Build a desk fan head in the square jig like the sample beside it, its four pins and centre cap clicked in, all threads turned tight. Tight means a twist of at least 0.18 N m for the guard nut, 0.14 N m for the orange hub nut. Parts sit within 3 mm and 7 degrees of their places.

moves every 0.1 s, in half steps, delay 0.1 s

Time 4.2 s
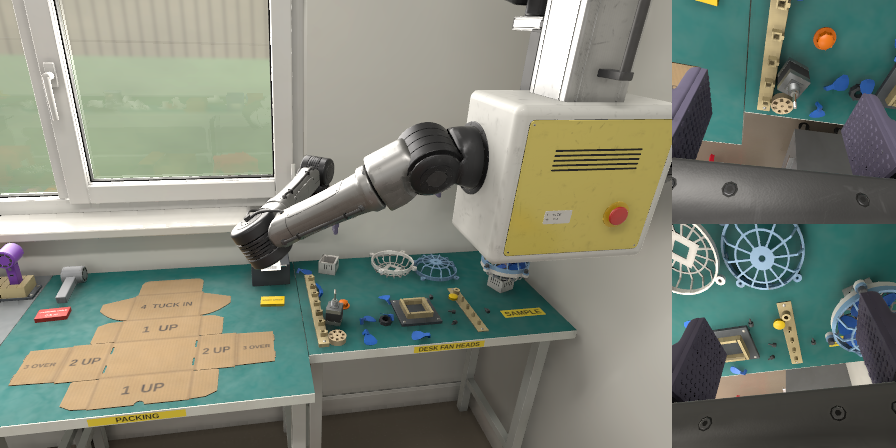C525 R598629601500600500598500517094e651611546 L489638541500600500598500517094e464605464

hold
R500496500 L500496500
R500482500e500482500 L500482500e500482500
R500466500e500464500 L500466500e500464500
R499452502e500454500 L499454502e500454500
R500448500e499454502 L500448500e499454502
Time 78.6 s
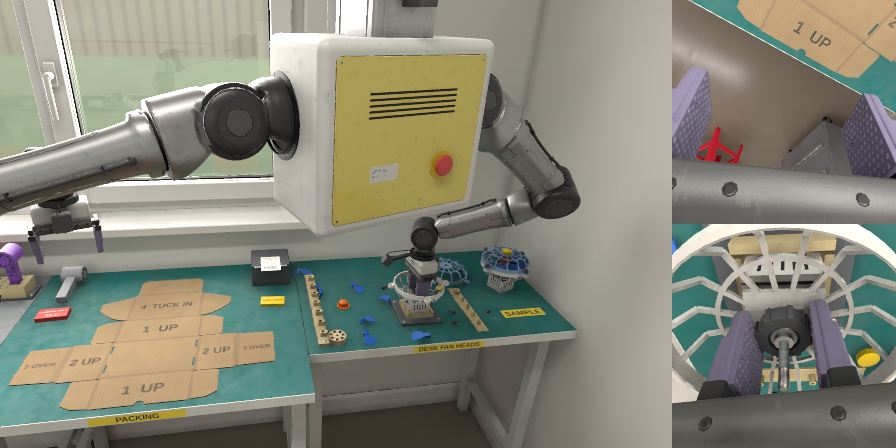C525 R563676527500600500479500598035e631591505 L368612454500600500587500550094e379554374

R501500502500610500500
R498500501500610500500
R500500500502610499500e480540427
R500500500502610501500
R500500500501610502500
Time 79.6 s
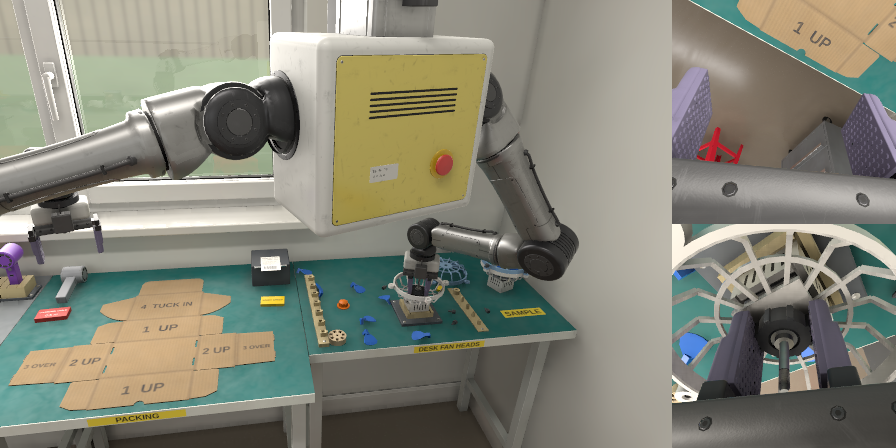C525 R563676527500600499595500470035e615612468 L368612454500600500587500550094e379554374

R501500502502610499500
R499500502500610500500
R499500502500608500500
R498500501502610499500e401522461
R499500502502610499500
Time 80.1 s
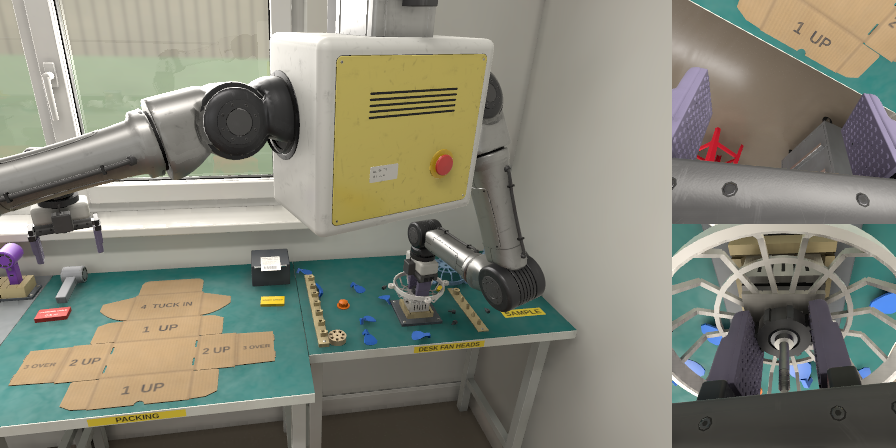C525 R563676527500600499523500403035e590621451 L368612454500600500587500550094e379554374

R499500502500606500500
R499500502500588500500
R498500501500566500500e438502494
R500500500500536500500
hold
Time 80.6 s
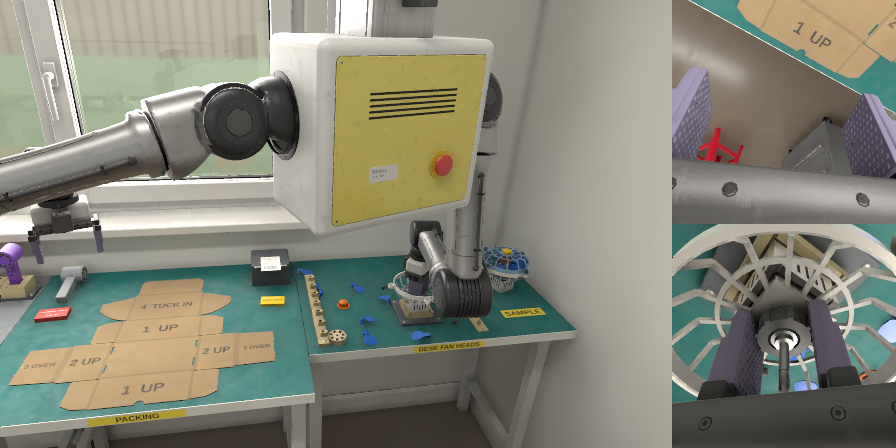C525 R563676527500600500439500421035e566624446 L368612454500600500587500550094e379554374

hold
R499500502500500500510
hold
hold
hold
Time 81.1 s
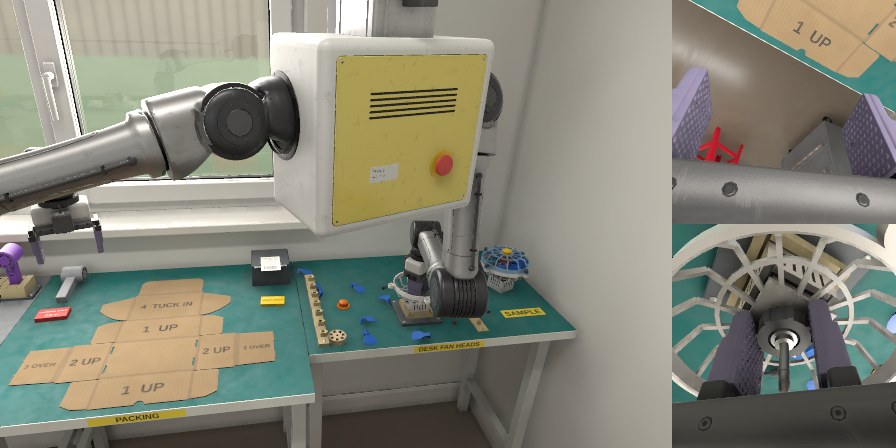C525 R563676527500600500435500424038e564624446 L368612454500600500587500550094e379554374

R500500500
hold
R502500499500494500500
R500498500500474500500
R500498500500448500500
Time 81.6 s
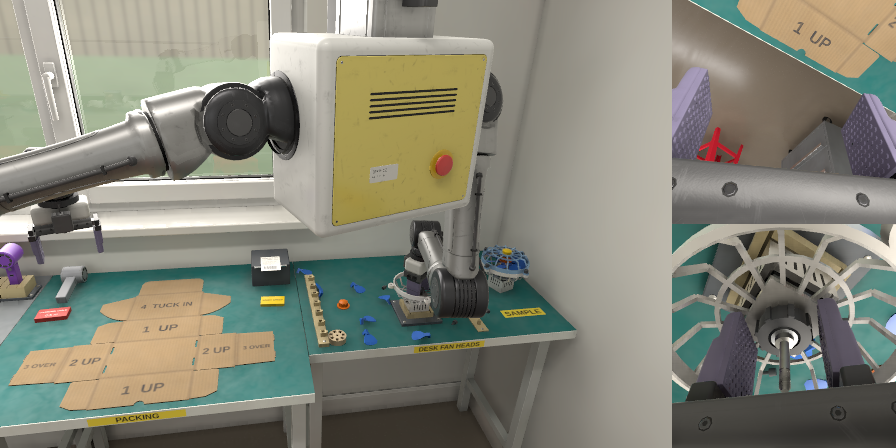C525 R563676528500600500438500421045e565624446 L368612454500600500587500550094e379554374

R500500500500420500500e582496509
R501500502500400500500
R502500499500390500500
R500500500500388500500e612478537
R500500500500390500500
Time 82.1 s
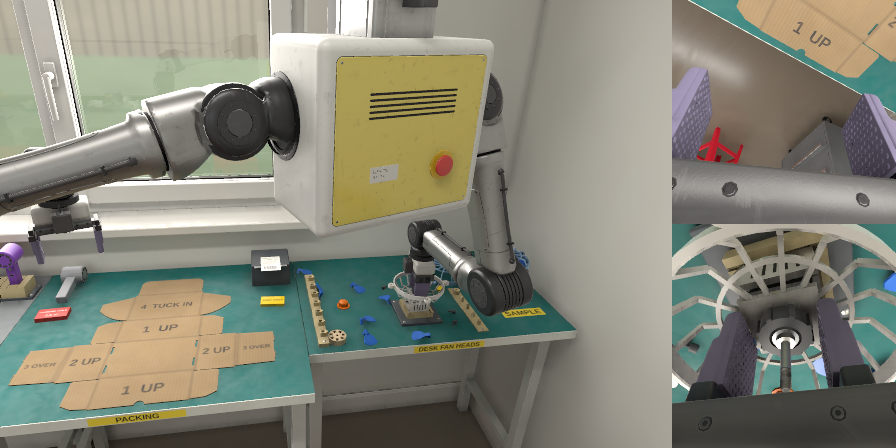C525 R563676528500600500519500402045e586622450 L368612454500600500587500550094e379554374

R502500499500390500500
R500500500499390502500
R498500501498390501500
R499500502500390500500
R501498502501388502500
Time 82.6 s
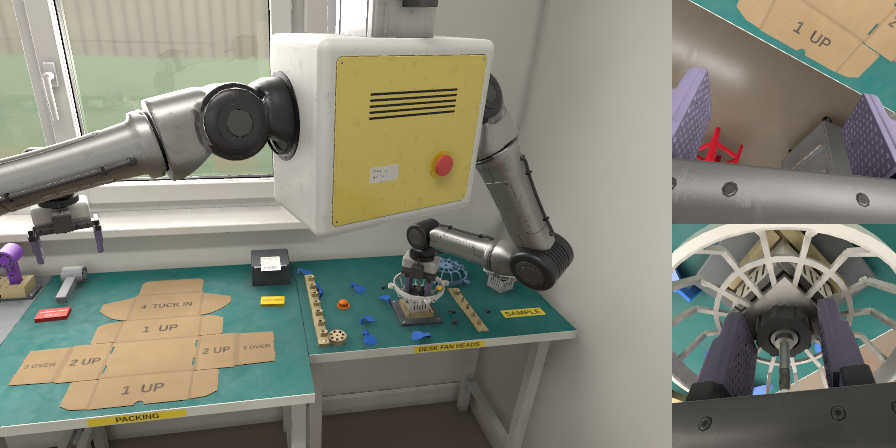C525 R562676527501600500595499467045e612614464 L368612454500600500587500550094e379554374

R500498500498390501500
R500500500498390501500
R498500501500390500500
R500500500500390500500
R500500500498390501500
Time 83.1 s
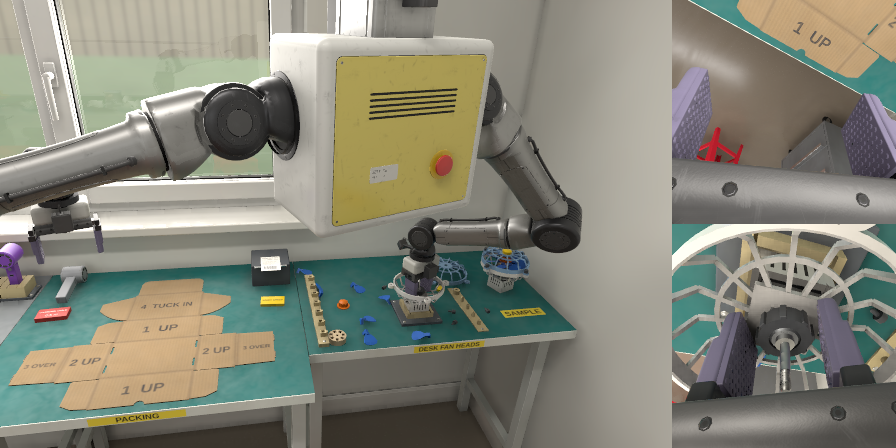C525 R562676527501600501575499566045e627602485 L368612454500600500587500550094e379554374

R501500502498390501500
R501498502500390500500
R500500500500390500500
R500500500500390500500
R500500500498390501500
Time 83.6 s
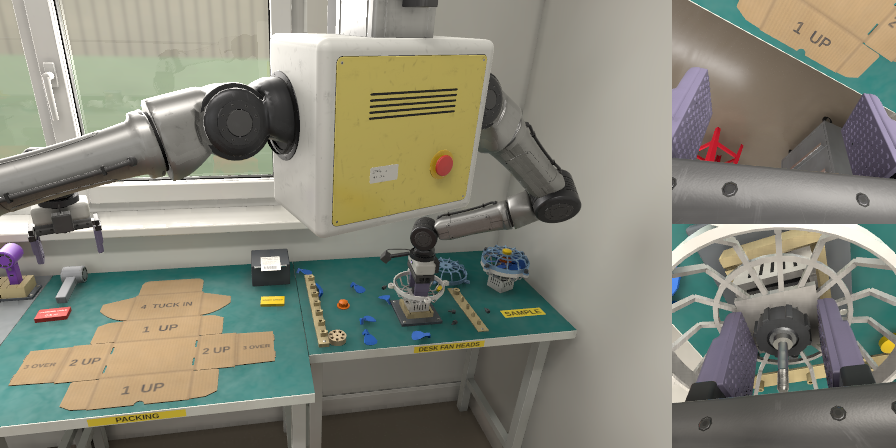C525 R563676528500600500481500598045e631592504 L368612454500600500587500550094e379554374

R500498500498388501500
R500500500500388500500
R500500500500390500500
R500500500500394500500
R498500501500410500500
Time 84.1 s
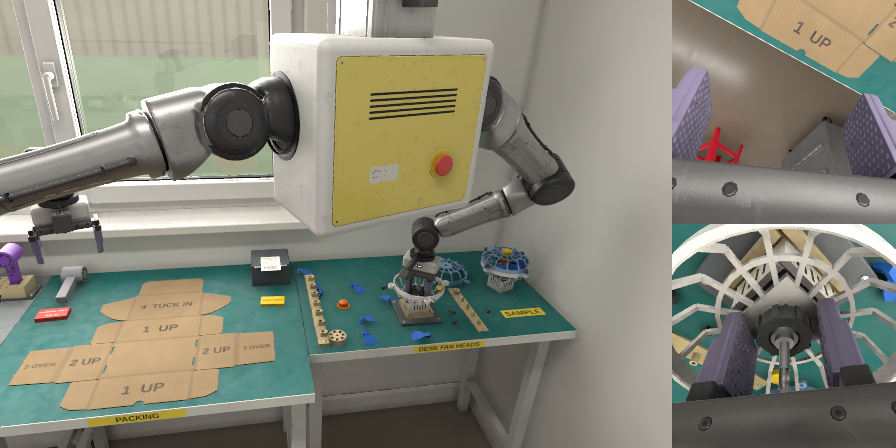C525 R563676528500600500406500533045e630585515 L368612454500600500587500550094e379554374

R500500500500432500482
R500500500500464500500
R500500500500488500500
hold
hold
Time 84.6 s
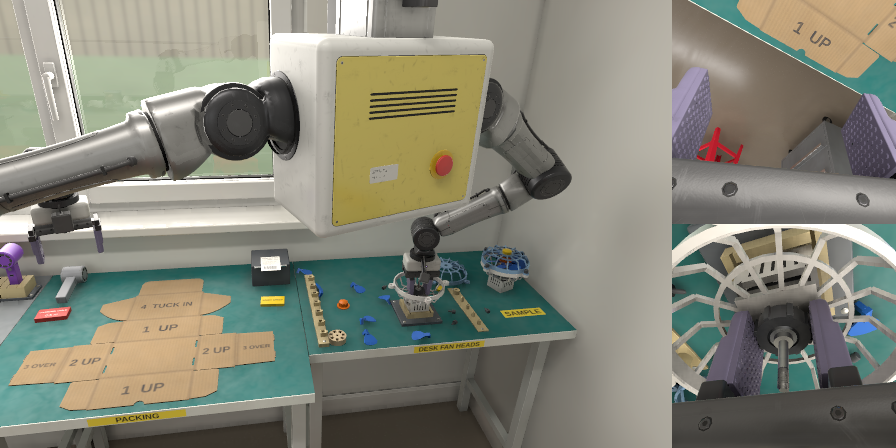C525 R563676528500600501400500491035e629583519 L368612454500600500587500550094e379554374

hold
hold
R500500500498500501490
hold
hold
R499500498
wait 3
R499500498500528500500
R500500500500558500500
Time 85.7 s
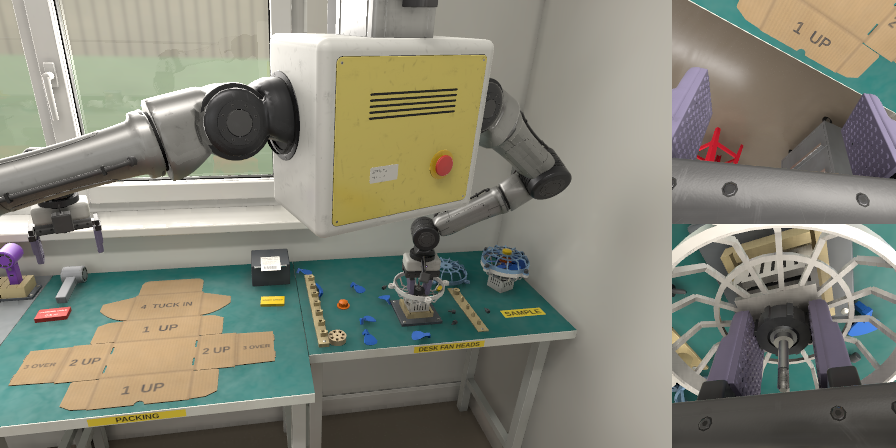C525 R563676528500600500400500491035e629583519 L368612454500600500587500550094e379554374

R500500500498584501500
R500500500501602502500e509518466
R500500500501612502500
R498500499500614500500
R498500501500614500500
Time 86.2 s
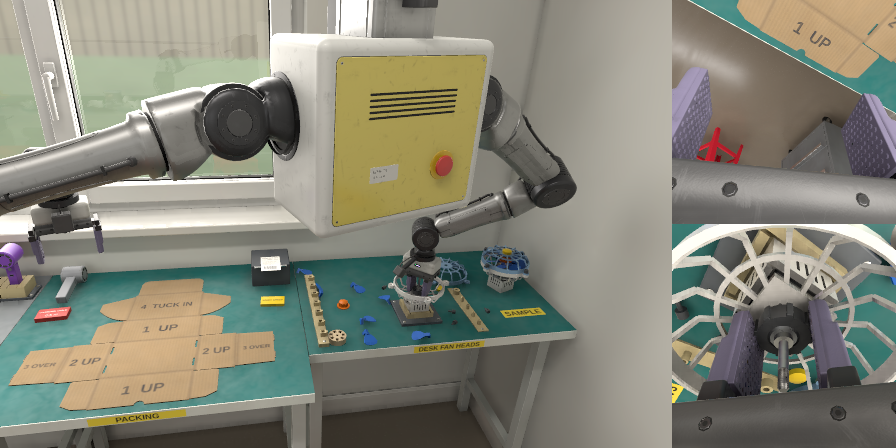C525 R563676527500600500425500566035e630587512 L368612454500600500587500550094e379554374

R498500501501614502500
R498500501501614502500e500528446
R498500501501614502500
R498500501501614502500
R499500502500614500500
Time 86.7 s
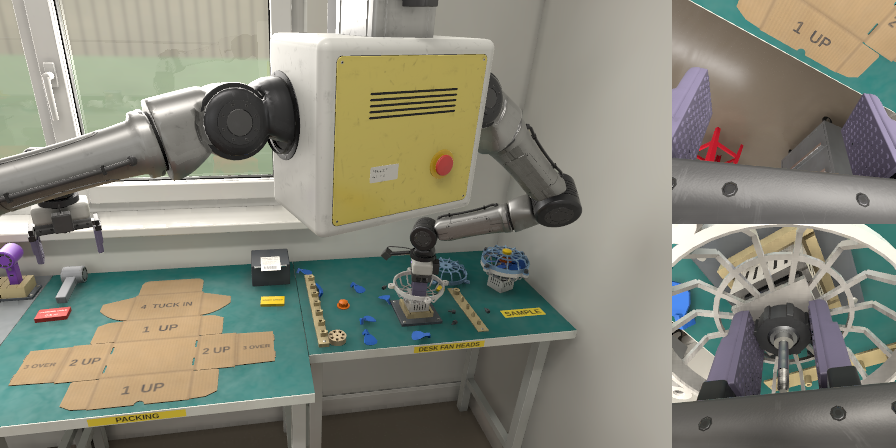C525 R563676527500600500522500598035e630594499 L368612454500600500587500550094e379554374

R499500502502616499500
R499500502502614499500
R499500502502614499500
R499500502502614499500e453548414
R499500502502614499500
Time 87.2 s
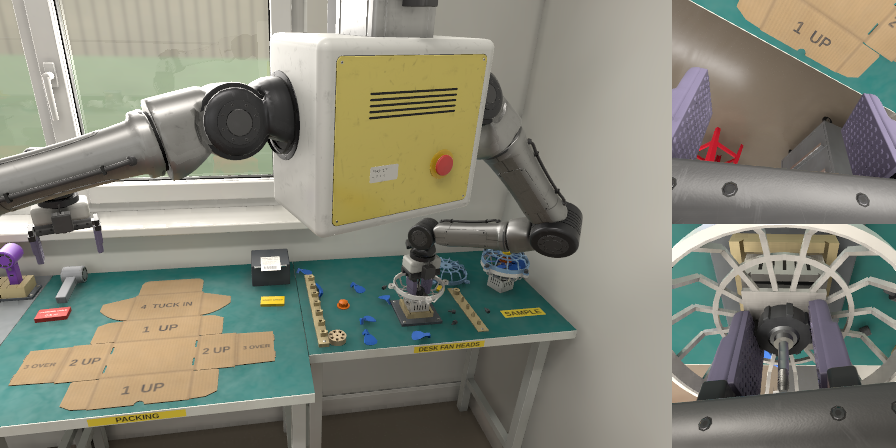C525 R563676527500600499597500526035e624605480 L368612454500600500587500550094e379554374

R499500502502614501500
R501500502502614501500
R501500502500612500500
R501500502500612500500
R501500502500614500500
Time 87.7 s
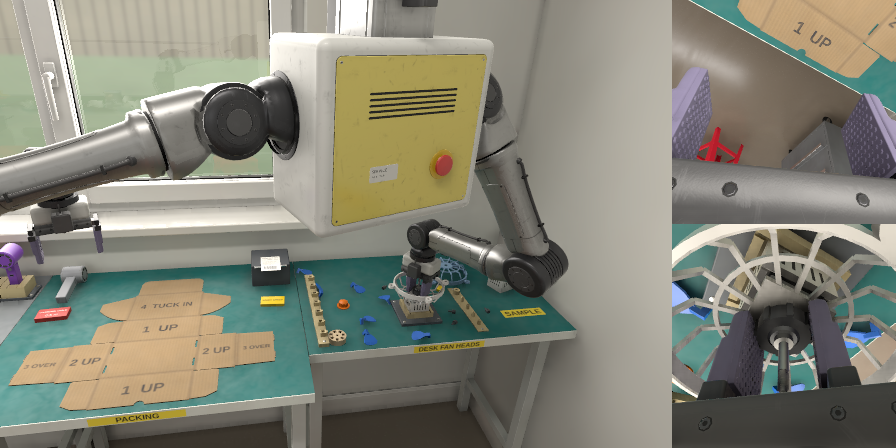C525 R563676527500600500569500427035e605617459 L368612454500600500587500550094e379554374

R501500502500614500500e399526455
R501500502500614500500
R501500502500614500500
R500500500500608500500e394510482
R500500500500582500500
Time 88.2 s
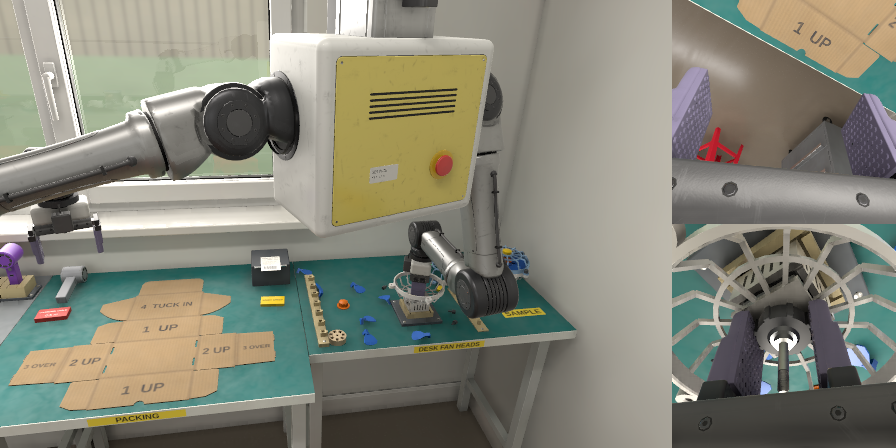C525 R563676528500600500468500405035e576623447 L368612454500600500587500550094e379554374

R500500500500556500500
R500500500500544500500
R500500500500540500500e483500499
R502500499500540500500e500500500
R502500499500540500500e502500499
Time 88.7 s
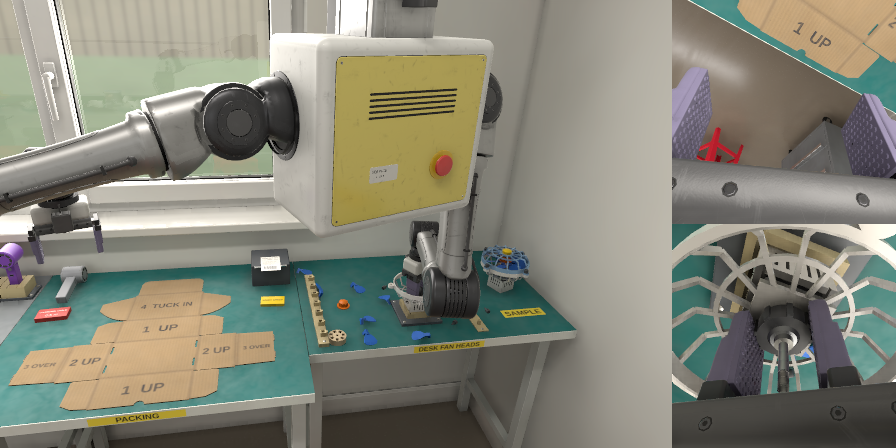C525 R562676528500600500422500437035e561624446 L368612454500600500587500550094e379554374

R500500500500528500500
hold
hold
R501500502500506500510
hold
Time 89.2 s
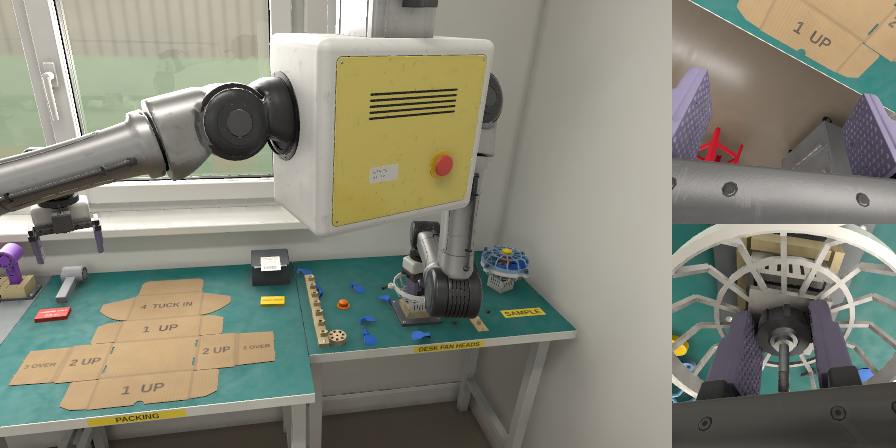C525 R563676527500600500413500451036e562624446 L368612454500600500587500550094e379554374

hold
hold
hold
hold
R500500500500500500500
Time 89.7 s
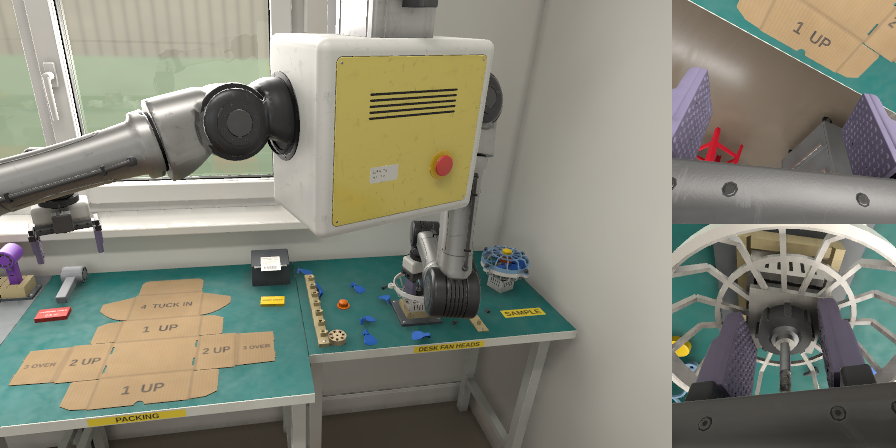C525 R563676528500600500412500453046e561624446 L368612454500600500587500550094e379554374

hold
hold
R499478498
R499452498e505498496
R498434499500496500500e510498497
R496430499500490500516e511500501
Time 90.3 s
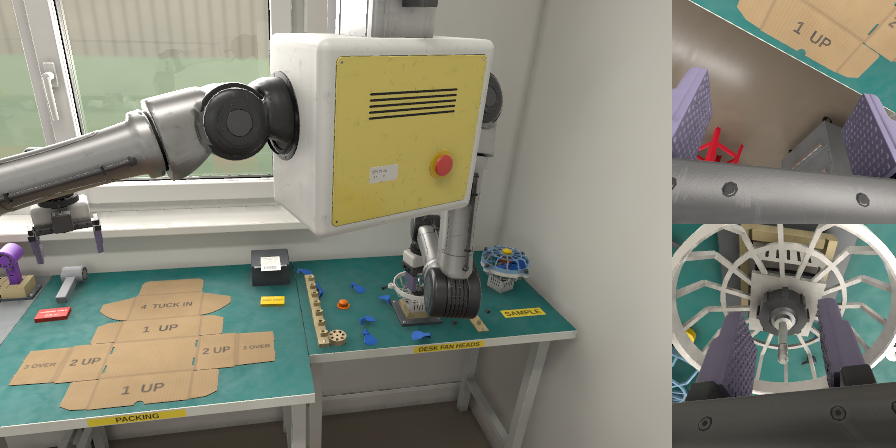C525 R563669527500600500412500453046e561624446 L368612454500600500587500550094e379554374

R493448498500486500500
R493470496500482500500
R489480491500474500500
R482482489500462500500
R474490485500440500500e551496495
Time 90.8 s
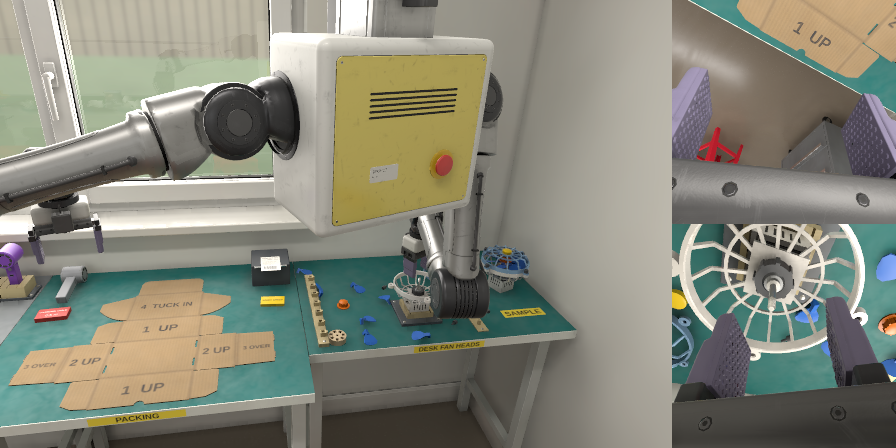C525 R560658526500600500422501437060e565623445 L368612454500600500587500550094e379554374

R465496481500420500500e568494498
R461500476498412501500e575492505
R459500475498410501500e573492513
R460500477500410500500e571492522
R460500477501410502500e567492530
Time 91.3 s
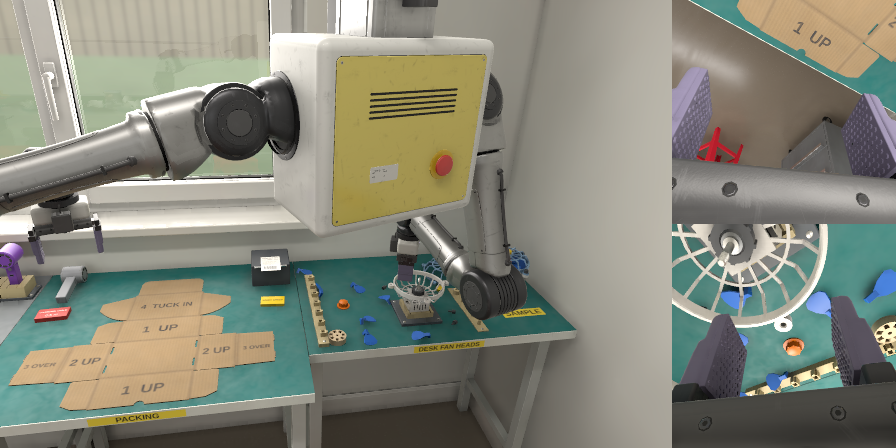C525 R550657520501600500488500401062e582622446 L368612454500600500587500550094e379554374

R460500477499410502500e562490540
R460500477498410501500e557492550
R460500479500410500500e550492556
R460500479500410500500e541494561
R460500477500410500500e534494565
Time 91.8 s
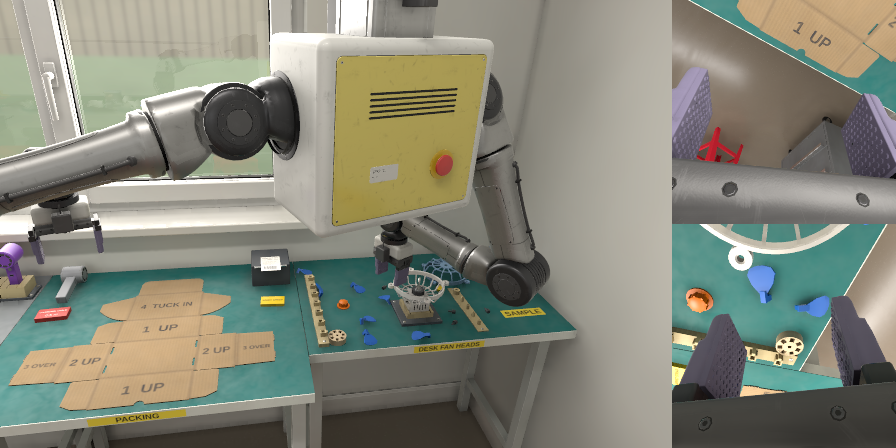C525 R539657514501600501567500426062e598620457 L368612454500600500587500550094e379554374

R458500477498410501500e525496570
R460500477498410501500e515498571
R460500477498410501500e509498570
R460500477500410500500e500498571
R458500479501410502500
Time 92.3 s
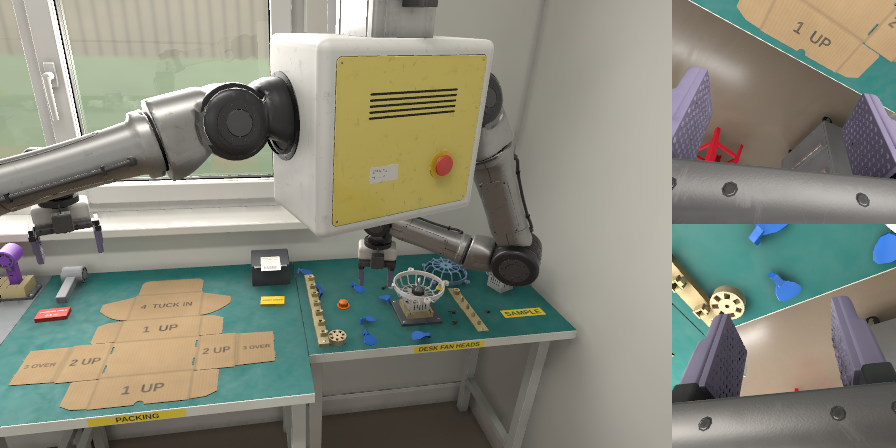C525 R528657507501600500600499502062e604619476 L368612454500600500587500550094e379554374

R458506479498410501500
R460512477498410501500
R459524475500410500500
R460536477500410500500
R460550477500410500500
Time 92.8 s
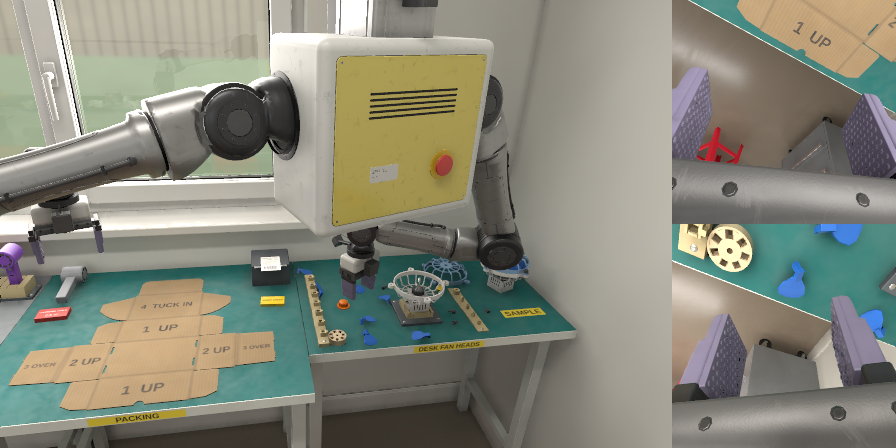C525 R517662501500600501563499577062e599618493 L368612454500600500587500550094e379554374

R460560479498412501500
R462566478498416501500
R466562479500424500500
R474546485500444500500
R485530492500466500500
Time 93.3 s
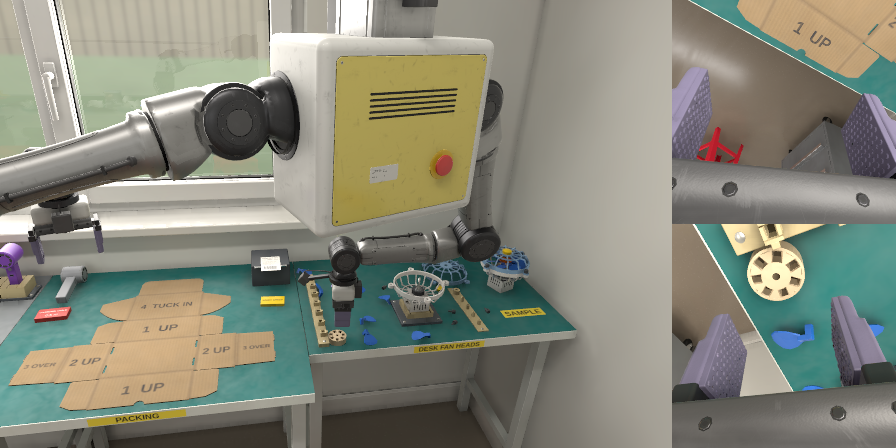C525 R507678495500600501491499600062e588619504 L368612454500600500587500550094e379554374

R493514496500484500500
R498504499500494500500
hold
hold
hold
hold
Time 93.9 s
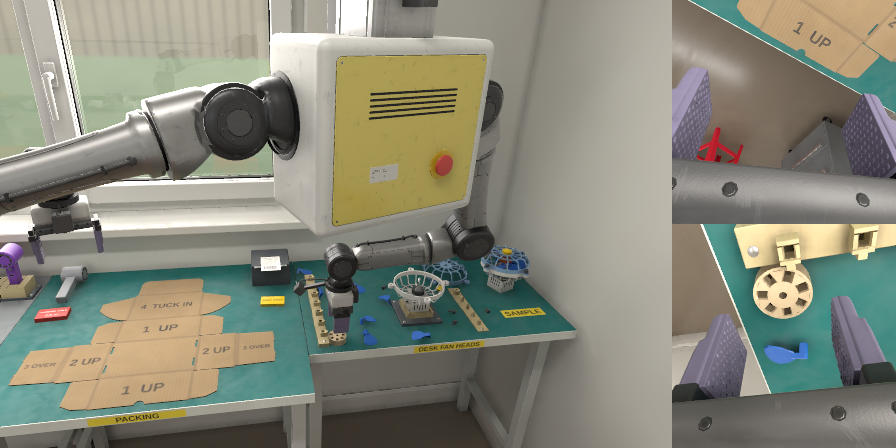C525 R506681494500600501480499598062e585619506 L368612454500600500587500550094e379554374

R500518500
R500538500
R499546498498502501500
R499542498
R500536500
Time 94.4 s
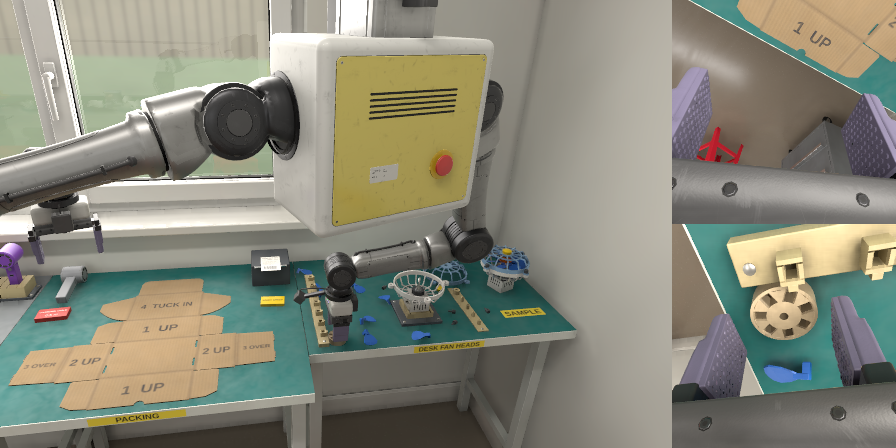C525 R505688494500600500481500598062e584620504 L368612454500600500587500550094e379554374

R500526500
R500514500
hold
hold
R501500502500500500477
hold
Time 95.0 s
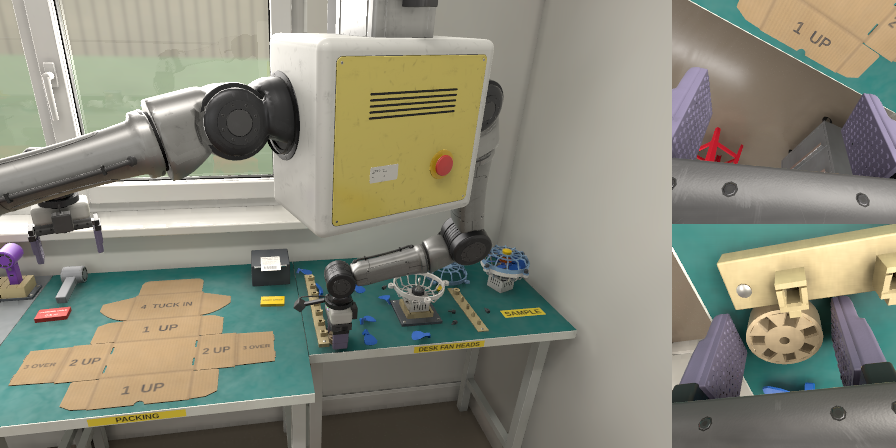C525 R505693494500600500481500598062e582621503 L368612454500600500587500550094e379554374

hold
hold
hold
hold
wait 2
R502478499500500500490
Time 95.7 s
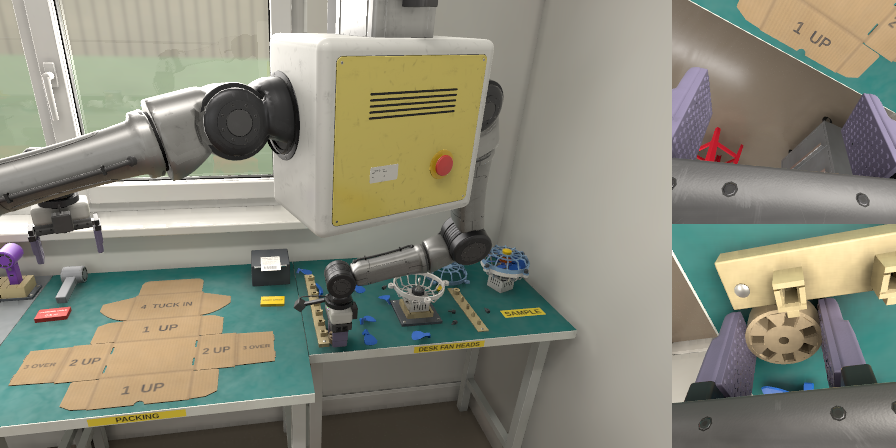C525 R505693494500600500481500598046e583621503 L368612454500600500587500550094e379554374

R507452502
R523428514
R541412525500502500500
R553402532e561462542
R561402536499502498500
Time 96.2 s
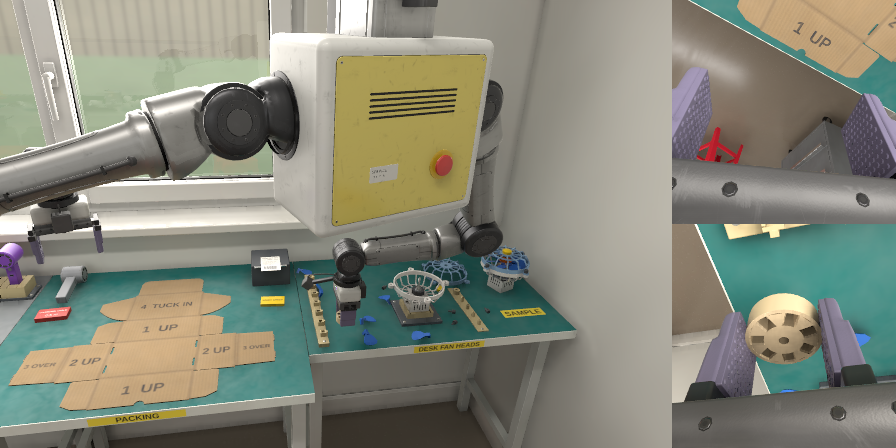C525 R512676498500600500482500598046e590617507 L368612454500600500587500550094e379554374

R569414542499504498500
R581428549500504500500
R596452555500504500500
R603474559500504500500
R606490562500506500500
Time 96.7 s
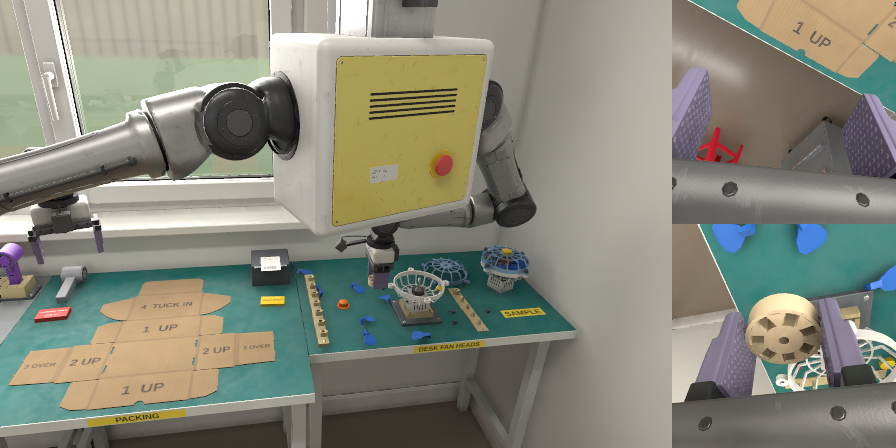C525 R534657511500600500485500599046e612601517 L368612454500600500587500550094e379554374

R604500562500506500500
R600506560500504500500
R589514553499504498500
R561522536
R533526519500502500500
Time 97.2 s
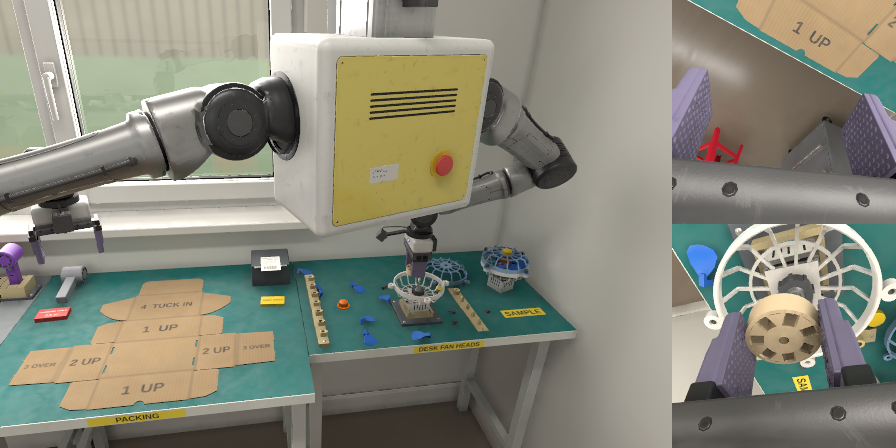C525 R560658526501600500489500599046e632577521 L368612454500600500587500550094e379554374

R512518507
hold
R501500502
hold
R500500500
R500508500
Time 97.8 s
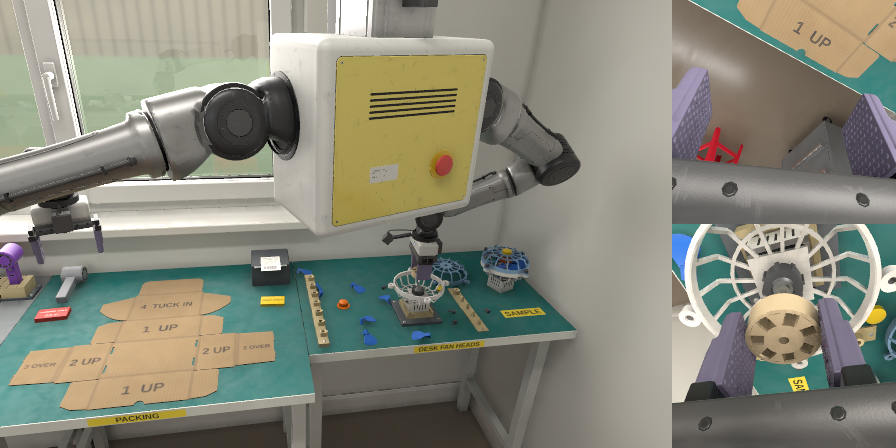C525 R563661528500600500490500599046e633574521 L368612454500600500587500550094e379554374

R499520498
R499528498
R500532500
R500534500
R500534500
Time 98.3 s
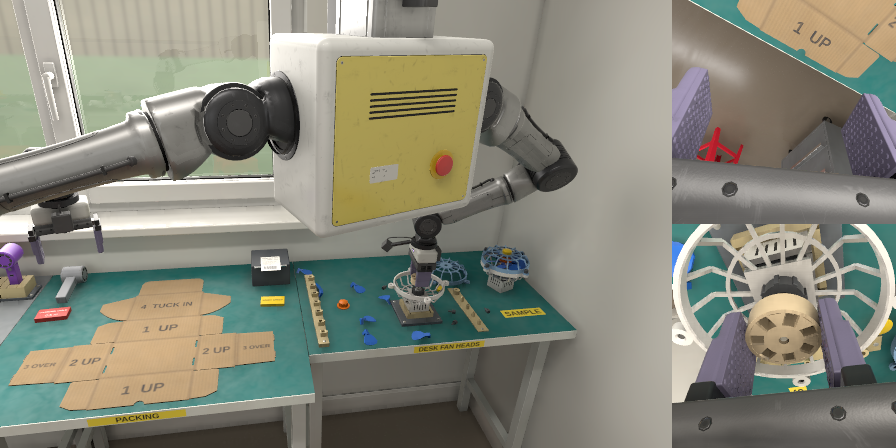C525 R563668527500600500490500599046e632578520 L368612454500600500587500550094e379554374

R500520500
hold
hold
R500502500500500500510
hold
hold
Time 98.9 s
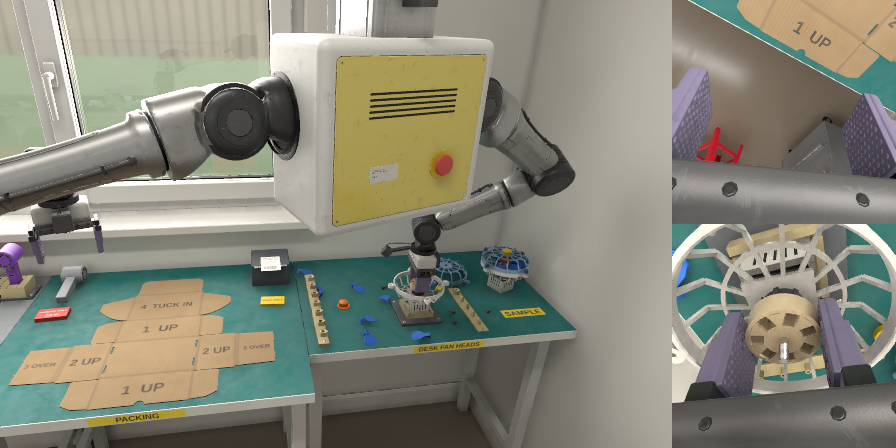C525 R563671527500600500490500599046e631580519 L368612454500600500587500550094e379554374

hold
hold
hold
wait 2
R500478500
R500452500500500500460
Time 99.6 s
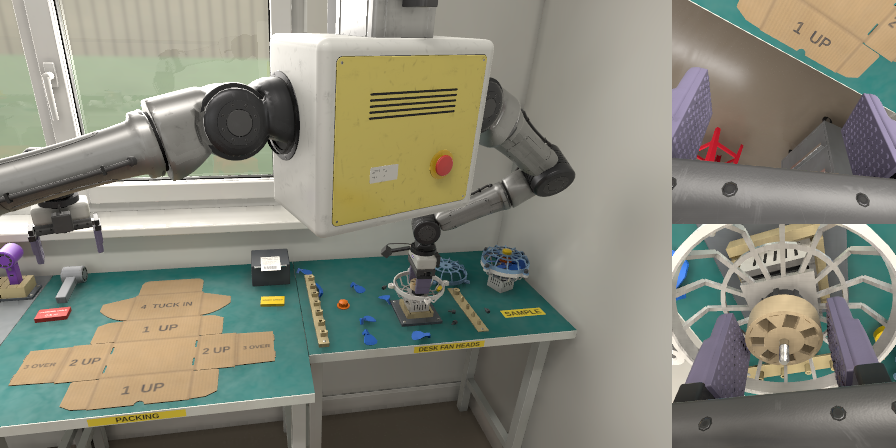C525 R563672527500600500490500599056e631581519 L368612454500600500587500550094e379554374

R501428502500500500460
R502418493503502497460
R506434457517510487462
R511462419534518473500
R511488397545524470500
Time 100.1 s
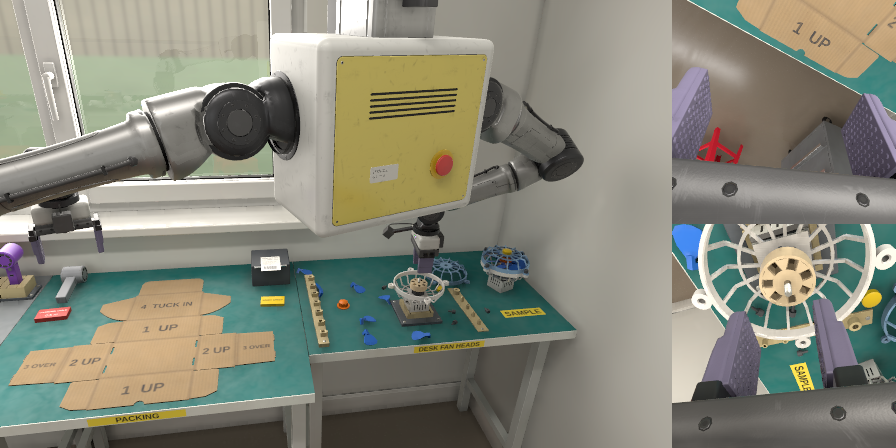C525 R563654524505600505493495600035e635572521 L368612454500600500587500550094e379554374

R511506397550524470500
R511540411544522474500
R508572429536516481500
R504590457522508489500e461564447
R501592481509504495500e469540474
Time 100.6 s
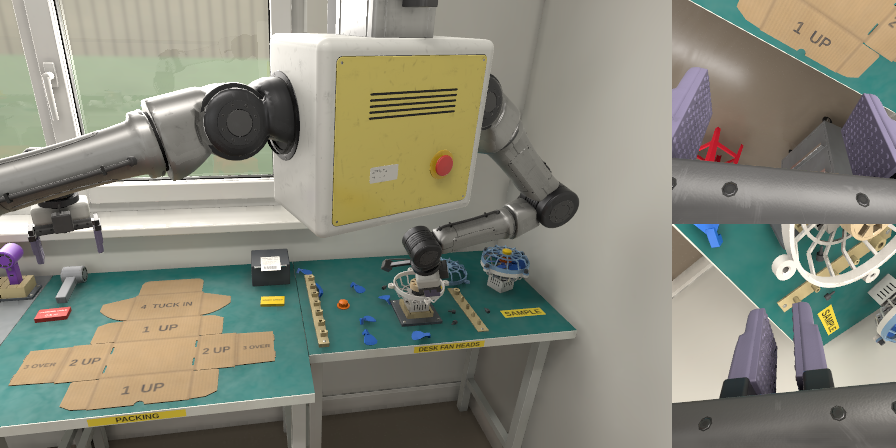C525 R566661500532586539506457590015e627597501 L368612454500600500587500550094e379554374

R501572498
R500546500500500500500
R500522500
hold
R500500500
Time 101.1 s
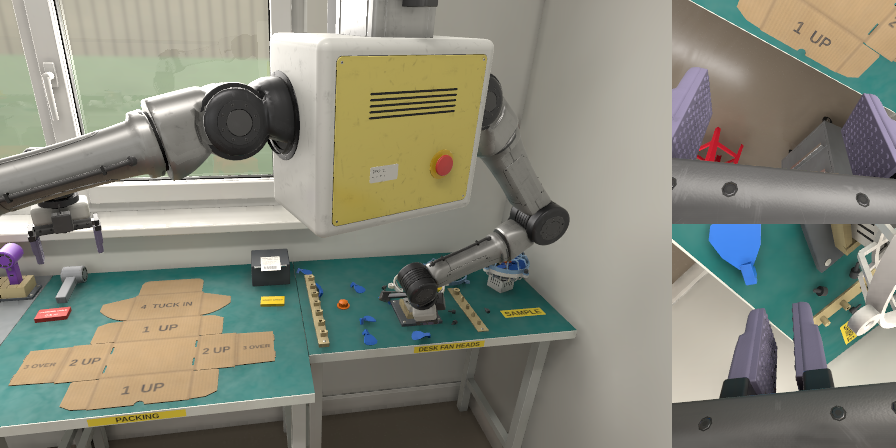C525 R566677498535584542506453588015e622603497 L368612454500600500587500550094e379554374

hold
R501502498
R503520497
R505538494
R507546496
R510546497500502500500
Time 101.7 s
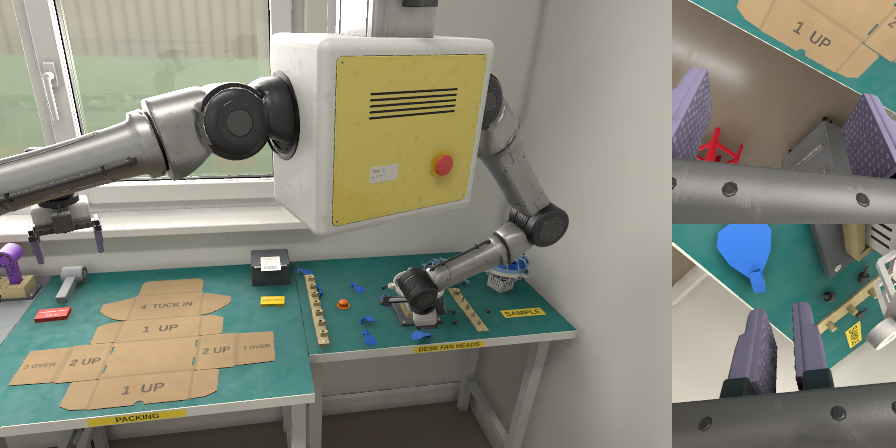C525 R567682497535584542506453588015e621604496 L368612454500600500587500550094e379554374

R509538503
R508524506
R506512507
hold
R500500500
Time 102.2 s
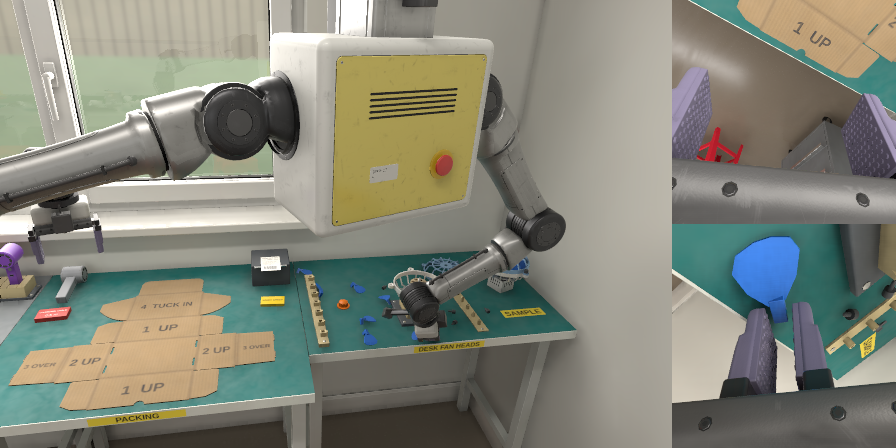C525 R569690498535584542507453588015e619606495 L368612454500600500587500550094e379554374

R500500500500500500491
R500500500
hold
hold
hold
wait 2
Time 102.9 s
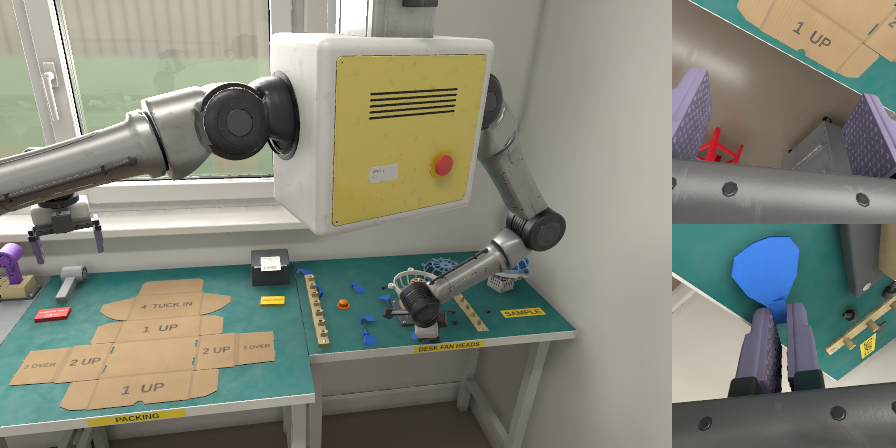C525 R569690498535584542507453588008e619606495 L368612454500600500587500550094e379554374

R500500500498500501497
hold
R500500500500500500500
hold
R499496498
R500476500
R500450500
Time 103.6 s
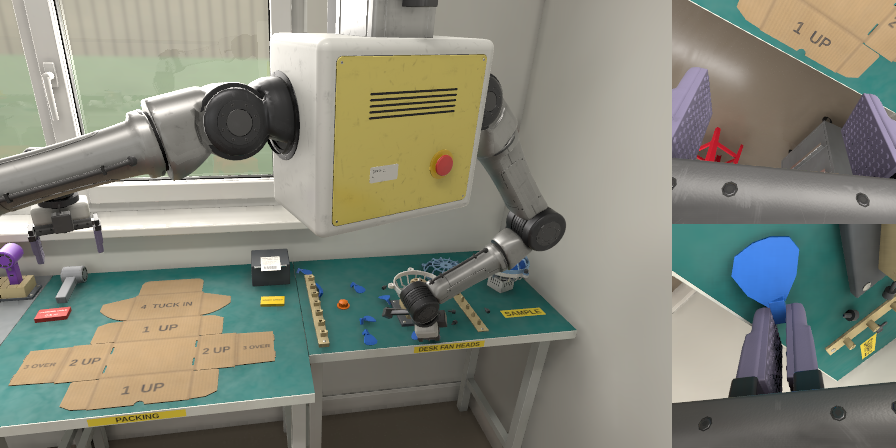C525 R569690498535584542507453588008e619606495 L368612454500600500587500550094e379554374

R501416502
R499392504498500501500e533462528
R494388523492502509500e536450543
R488402550482506518500
R481438581469510530500
